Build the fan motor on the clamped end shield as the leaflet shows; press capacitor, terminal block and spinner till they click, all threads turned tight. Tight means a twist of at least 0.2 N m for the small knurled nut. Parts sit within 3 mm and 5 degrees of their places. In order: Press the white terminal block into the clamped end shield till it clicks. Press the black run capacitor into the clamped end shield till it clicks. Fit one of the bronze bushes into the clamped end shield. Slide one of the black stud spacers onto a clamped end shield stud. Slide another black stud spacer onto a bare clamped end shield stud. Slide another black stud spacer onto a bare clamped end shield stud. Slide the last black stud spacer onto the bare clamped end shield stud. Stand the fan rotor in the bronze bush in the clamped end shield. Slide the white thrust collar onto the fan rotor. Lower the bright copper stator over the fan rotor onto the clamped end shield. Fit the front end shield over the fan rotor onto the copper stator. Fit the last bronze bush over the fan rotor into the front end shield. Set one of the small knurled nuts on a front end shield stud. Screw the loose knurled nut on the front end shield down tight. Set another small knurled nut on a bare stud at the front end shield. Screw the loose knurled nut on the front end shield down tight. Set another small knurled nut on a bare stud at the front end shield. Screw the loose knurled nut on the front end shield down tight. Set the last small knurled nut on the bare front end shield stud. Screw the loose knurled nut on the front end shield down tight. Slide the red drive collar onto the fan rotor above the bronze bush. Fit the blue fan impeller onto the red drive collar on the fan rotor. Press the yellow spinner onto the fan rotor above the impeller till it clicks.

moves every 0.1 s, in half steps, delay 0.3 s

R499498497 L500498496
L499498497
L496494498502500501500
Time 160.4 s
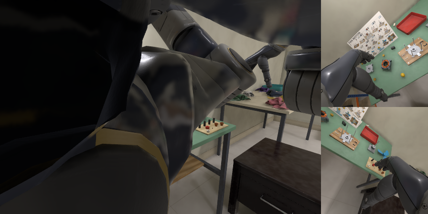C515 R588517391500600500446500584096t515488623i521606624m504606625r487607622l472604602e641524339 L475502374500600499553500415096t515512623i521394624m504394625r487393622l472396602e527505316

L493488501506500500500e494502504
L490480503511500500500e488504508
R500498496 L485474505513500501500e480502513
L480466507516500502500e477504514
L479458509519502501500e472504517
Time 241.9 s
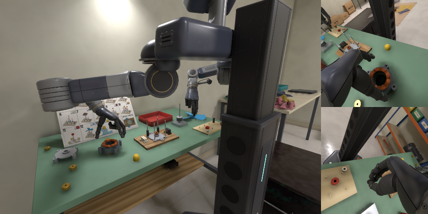C515 R547565461501600500480501402005t515537624i524557625m506557625r490542557l478541552e624496491 L438577408502595469400500494096t515512623i524394624m506394626r490460566l479461559e426518353

R416476442e390492527
R416476442e387488517
R416478442499502502500e388482504
R416478442
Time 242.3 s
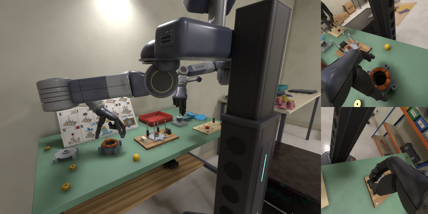C515 R528560448501600500480500402005t515537624i524557625m506557625r490542556l478542551e602498501 L438577408502595469400500494096t515512623i524394624m506394626r490460566l479461559e426518353

R416476442
R416478442e394486479
R419492444
R428508449501502503500
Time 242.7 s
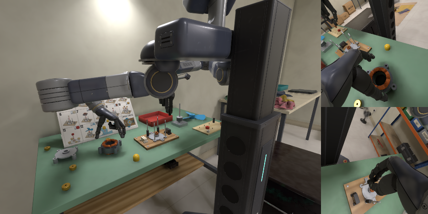C515 R509555435501600500479500402005t515537624i524557625m506557625r489543556l478542551e577494503 L438577407502595469400500494096t515512623i524394624m506394626r490460566l479461559e426518353

R456528469e445516482
R484540487e473516491
R501528498
hold
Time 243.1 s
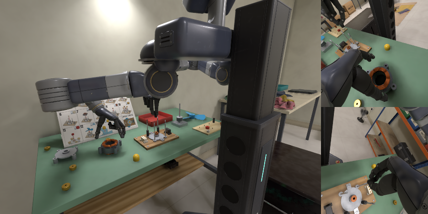C515 R491555424501600501478501402005t515537624i524557625m506557625r489543556l478542551e555493497 L438577407502595469400500494096t515512623i524394624m506394626r490460566l479461559e426518353

R504500502500500500500
hold
hold
hold
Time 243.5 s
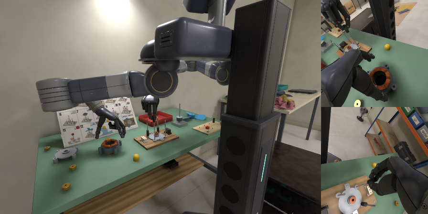C515 R490560423500600501478501402005t515537624i524557625m506557625r489543556l478542551e552495497 L438577407502595469400500494096t515512623i524394624m506394626r490460566l479461559e426518353

hold
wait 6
R503500503497500497500
R504500506496500494500
R502502505498500495500
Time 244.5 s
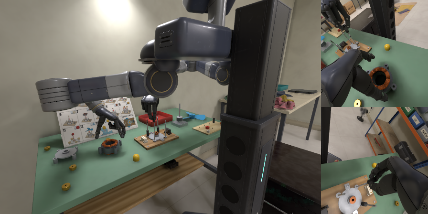C515 R490560423500600501478501402005t515537624i524557625m506557625r489543556l478542551e552495496 L438577407502595469400500494096t515512623i524394624m506394626r490460566l479461559e426518352

R502504501
R503506499
R504506500
R504506500
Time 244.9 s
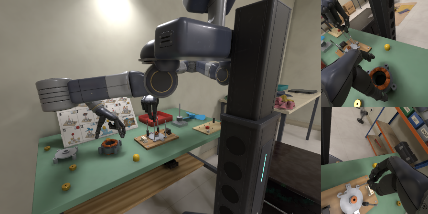C515 R490560424504600499478499402005t515537624i524557625m506557625r489543556l478542551e552497497 L438577407502595469400500494096t515512623i524394624m506394626r490460566l479461559e426518353

R503506499
hold
hold
hold
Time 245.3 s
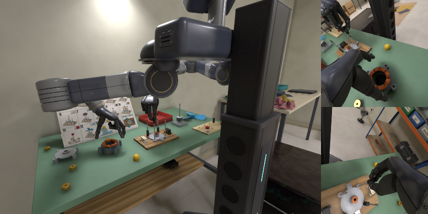C515 R491562424504600499478500402005t515537624i524557625m506557625r489543556l478542551e551498497 L438577407502595469400500494096t515512623i524394624m506394626r490460566l479461559e426518352

hold
hold
R504498502
hold
hold
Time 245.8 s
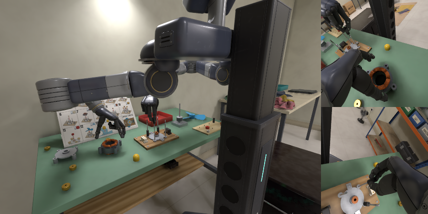C515 R490562424504600499478500402005t515537624i524557625m506557625r489543556l478542551e551498497 L438577407502595469400500494096t515512623i524394624m506394626r490460566l479461559e426518352

hold
hold
R503520499
R503544499e497522503
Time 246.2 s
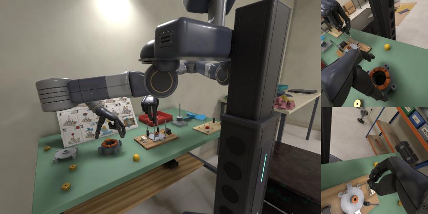C515 R491562424504600499478500402005t515537624i524557625m506557625r489543556l478542551e552498497 L438577407502595469400500494096t515512623i524394624m506394626r490460566l479461559e426518352

R503562499e495530502
R503572499e493540501
R503574499e490542498
R502562501t502509498m500495498e494538500
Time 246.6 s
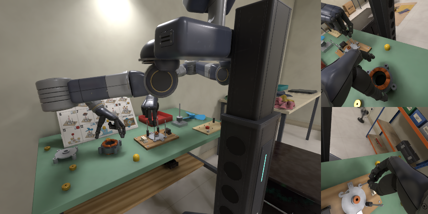C515 R490568424504600499478499402004t515537624i524556625m506556625r489543556l478542551e551501497 L438577407502595469400500494096t515512623i524394624m506394626r490460566l479461559e426517353

R502542501e496526498
R503522499
R503508499
R503502499
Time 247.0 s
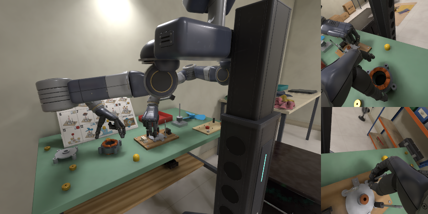C515 R490583424504600499478499402004t515537624i524556625m506556625r489543556l478542551e549509497 L438577407502595469400500494096t515512623i524394624m506394626r490460566l479461559e426518353

hold
hold
hold
hold
hold
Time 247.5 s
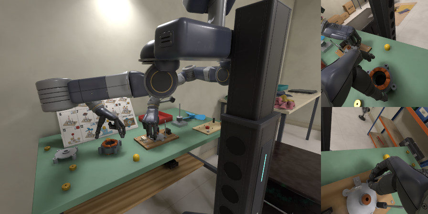C515 R491585424504600499478500402004t515537624i524557625m506556625r489543556l478542551e549511496 L438577407502595469400500494096t515512623i524394624m506394626r490460566l479461559e426518352

hold
Rt500510497m500496498
Rt500508497i499496499m500497498
Rt500503499i500499499m500499499
R503496499t500499500i500501500m500501500
Rt500498500i500502500m500502500
R502494501t500497500i500503500m500503500
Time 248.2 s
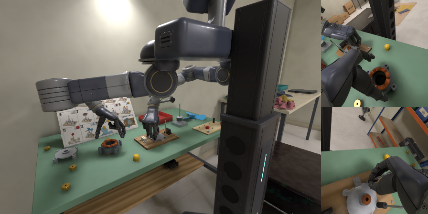C515 R491585424504600499478500402005t515537624i524557625m506556624r489543556l478542551e549511496 L438577407502595469400500494096t515512623i524394624m506394626r490460566l479461559e426518352

R502478501t500496500i500504500m500504500
R503458499t500489500i500511500m500511500r500498503l500500502
R506430500t500488500i500511501m500512501r500498506l500499503e511462505
R509408504r501498506e517446505
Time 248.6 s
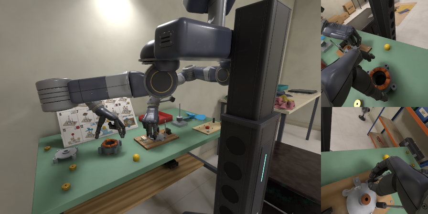C515 R490584424504600499478500402010t515534624i524560625m506559625r489543556l478542551e549510496 L438577407502595469400500494096t515512623i524394624m506394626r490460566l479461559e426518352

R526406515i500504500r500500502l501498505e537444511
R548420530r500500502l501499503e560456518
R570452546r500500502l500500503e583476525
R586486554r500499503l500500502e601498528
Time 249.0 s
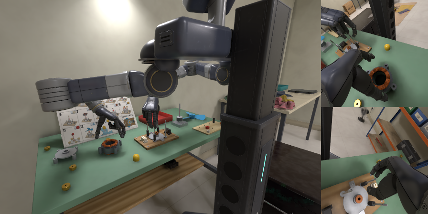C515 R492567425503600499478500402034t515522624i524571626m506571625r490540562l478541554e551502497 L438577407502595469400500494096t515512623i524394624m506394626r490460566l479461559e426517352

R591508558r500500502e608508522
R591518558500498500500r500500502e611514515
R591522558l501500501e613514505
R589520558502500501500e613514494
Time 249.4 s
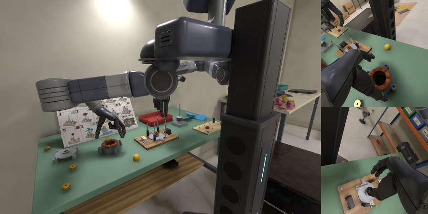C515 R507559435503600499478499402036t515521624i524572625m506572625r490540564l478540558e569496502 L438577407502595469400500494096t515512623i524394624m506394626r490460566l479461559e426518353

R589520558e614514484
R591520558500498500500l500499500e610510473
R591520558500498500500e608510464
R589520558e600508456
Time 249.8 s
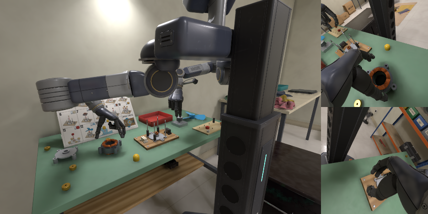C515 R527564448502600499478500402036t515521624i524572625m506572625r490540566l479540559e595499503 L438577407502595469400500494096t515512623i524394624m506394626r490460566l479461559e426518352

R589520558e589506452
R589520558503498499500e577504449
R589520558e571502447
R588520560e560504449
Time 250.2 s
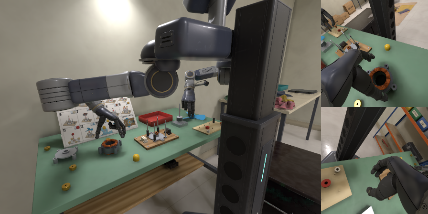C515 R546568461501600499479499402036t515521624i524572625m506572625r490540566l479539559e619501495 L438577407502595469400500494096t515512623i524394624m506394626r490460566l479461559e426518353

R590522560e547500452
R590522560500498500500e542498455
R588520560502498501500e534500460
R586518559e524502469
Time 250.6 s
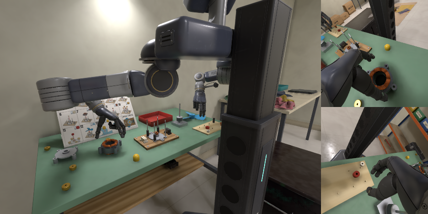C515 R566573474501600500480500402036t515521624i524572625m506572625r490540566l479539559e636502483 L438577407502595469400500494096t515512623i524394624m506394626r490460566l479461559e426517353

R571516548e515502480
R551512534e509500489
R527506518
hold
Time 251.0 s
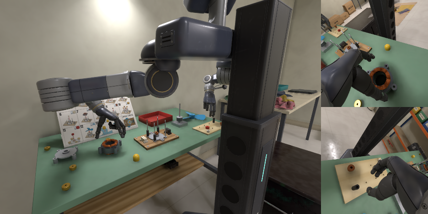C515 R585577486499600500480500402036t515521624i524572625m506572625r490540566l479539559e644503473 L439577408502595469400500494096t515512623i524394624m506394626r490460566l479461559e426518353

hold
hold
hold
hold
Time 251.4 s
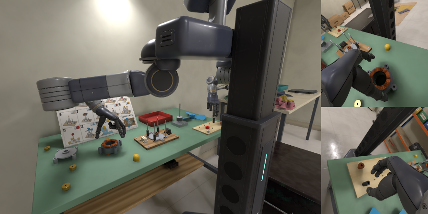C515 R590579490500600500480500402036t515521624i524572625m506572625r490540566l479539559e646503471 L439577408502595469400500494096t515512623i524394624m506394626r490460566l479461559e426517353

R498500499
hold
hold
hold
hold
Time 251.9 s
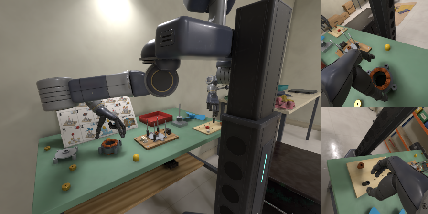C515 R589579490500600500481500402036t515521624i524572625m506572625r490540566l479539559e646503471 L439577408502595469400500494096t515512623i524394624m506394626r490460566l479461559e426517353

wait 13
R501514498t500505500i500496500m500495500
R501528498
R501532498t500505500i500496500m500494500
R501528498t500504500i500496500m500494500
R499522497t500504500i500496500m500495500
R501516498t500504500i500496500m500494500
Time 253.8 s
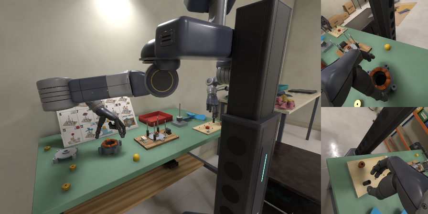C515 R589582490500600500480500402029t515525624i524569625m506568626r490540566l479539559e645505472 L439577407502595469400500494096t515512623i524394624m506394626r490460566l479461559e426517353

R501508498t500504500i500496500m500494500e499500502
Rt500504500i500496500m500494500e499494502
Rt500504500i500496500m500494499
Rt500505500i500496500m500494499
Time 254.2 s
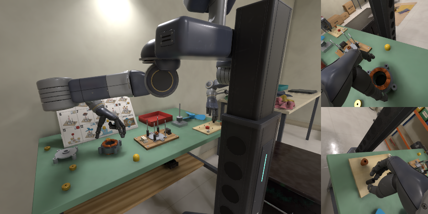C515 R589587490500600500481500402018t515530624i524565625m506561626r490540566l479539559e645509472 L439577408502595469400500494096t515512623i524394624m506394626r490460566l479461559e426517353

Rt500505500i500496500m500495500
Rt499500500i500496500m500501500
Rt500499499i500495500
Rt500505499i499499500m500497499
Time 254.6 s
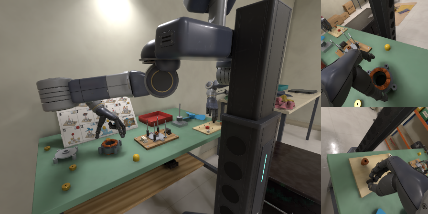C515 R589587490500600500480500402008t515534625i524560625m506554625r490540566l479539559e645508473 L439577408502595469400500494096t515512623i524394624m506394626r490460566l479461559e426518353

Rt501511497i499499499m500494498r500500499l500501499
R501498498m500495499r500500497l501500497
R501482498t501510497i499497498m500496498l501501497
R499462497i499496498r500500497
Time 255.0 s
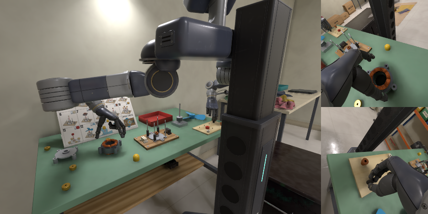C515 R589587490500600500480500402007t515533625i524556626m506554625r490540566l479539559e645508473 L439577408502595469400500494096t515512623i524394624m506394626r490460566l479461559e426518353

R489440489m500495498r500500497l500500498e502466494
R476426479i499495499l500500498e496458498
R452438465r500500497l500500498e490470509
R429460452t500511497i499494498m499495497l500501498e482484523
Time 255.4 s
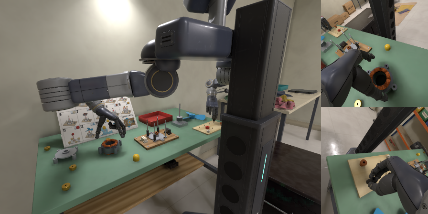C515 R589583490500600500481500402005t515536624i524558625m506553625r490540563l479540556e645506472 L439577408502595469400500494096t515512623i524394624m506394626r490460566l479461559e426518353

R419472445t500512497r500501497l500501498e473488534
R417476443499502502500t501512496i499494498m499495497l500501498e467494538
R419476444t501512496l500501498e461496543
R419476444r500501499e453496548
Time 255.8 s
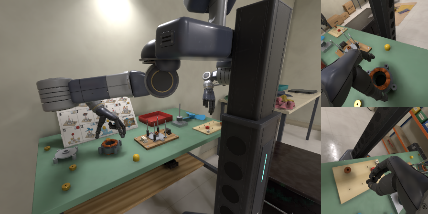C515 R579571483501600500481501402004t516536624i524558625m507552625r490540559l479540554e643499474 L439577407502595469400500494096t515512623i524394624m506394626r490460566l479461559e426518353

R417476443i498492497l500501499e442494552
R417478445e435494554
R417478445499502502500i498491497m500499500r499501499e425492552
R417476443e419508551
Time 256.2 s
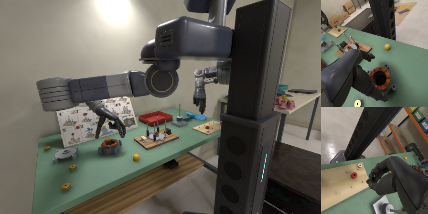C515 R561565471500600500480500402003t516537624i524559626m506551624r490541557l478541551e635497483 L439577408502595469400500494096t515512623i524394624m506394626r490460566l479461559e426518353

R417476443e415522550
R417476443e403508543
R417476443e394490533
R419476444499502502500e392484521
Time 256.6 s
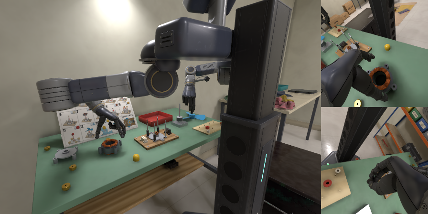C515 R542560459501600500479500402002t515538624i524559626m506549624r490542556l478542551e618496495 L438577408502595469400500494096t515512623i524394624m506394626r490460566l479461559e426518353

R419476445e395484514
R419480445e393484504
R422494447e396490496
R431512452e408502493
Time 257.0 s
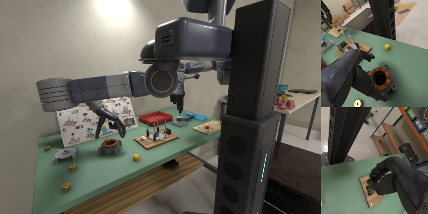C515 R524555446501600500479500402001t515538624i524559626m506549624r490542556l478542551e595495502 L438577408502595469400500494096t515512623i524394624m506394626r490460566l479461559e426518353

R458528470501502503500
R486538488
R501526498
Rt500508498m500501501r500501500
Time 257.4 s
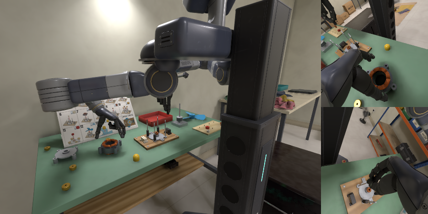C515 R506554435501600500479500402001t515538624i524559626m506549624r490542556l478542551e573493502 L438577407502595469400500494096t515512623i524394624m506394626r490460566l479461559e426518353

Rt500507498
Rt500506498i498492497
hold
hold
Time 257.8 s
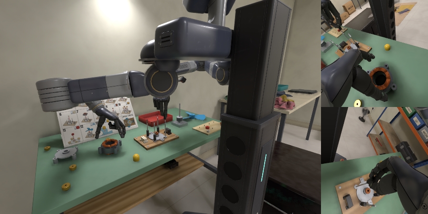C515 R504559434500600500478500403002t515538624i524559626m506550624r490542556l478542551e569495502 L438577407502595469400500494096t515512623i524394624m506394626r490460566l479461559e426518352

R504500500
R506500500
hold
hold
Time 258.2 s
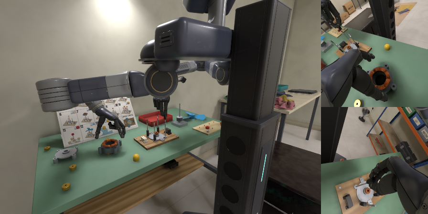C515 R504559434500600500478500403002t515537624i524559625m506550625r490543556l478542551e569495502 L438577407502595469400500494096t515512623i524394624m506394626r490460566l479461559e426518352

hold
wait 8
R501500503496500498500
R500500504492500499500
R501500507490500498500
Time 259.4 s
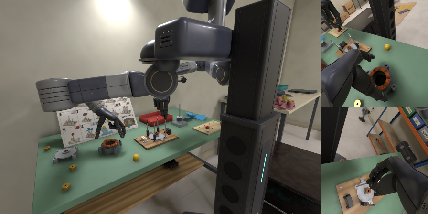C515 R504559434500600500478500403002t515537624i524559625m506550625r490543556l478542551e570495502 L438577407502595469400500494096t515512623i524394624m506394626r490460566l479461559e426518352

R501500507492500499500
R501502503
R503506499
R503508499
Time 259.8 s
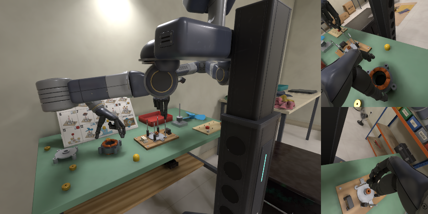C515 R504560435501600495478495403002t515537624i524559625m506550625r490543556l478542551e571499503 L438577407502595469400500494096t515512623i524394624m506394626r490460566l479461559e426518352

R503506499
R503506499
R503506499500500500500
hold
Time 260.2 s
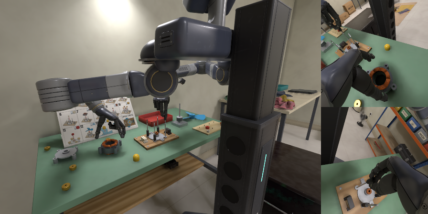C515 R504561435501600494478494403002t515537624i524559625m506550625r490543556l478542551e571501503 L438577407502595469400500494096t515512623i524394624m506394626r490460566l479461559e426518352

hold
hold
Rt502507498m501501500
R502506501
R503526499e496508500
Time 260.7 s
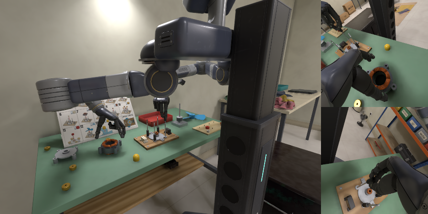C515 R504562435501600494478494403002t515537624i524559625m506550625r490543556l478542551e571501503 L438577407502595469400500494096t515512623i524394624m506394626r490460566l479461559e426518352

R503546499e490518498
R503562499e493530501
R502572501e491542501
R503570499e489540500
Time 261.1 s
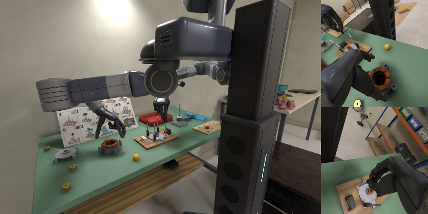C515 R504566435501600494478494403003t515537624i524559625m506550624r490543556l478542551e571502503 L438577407502595469400500494096t515512623i524394624m506394626r490460566l479461559e426518352

R503560499e492536499 Le500506500
R503538499
R503518499
R503506499
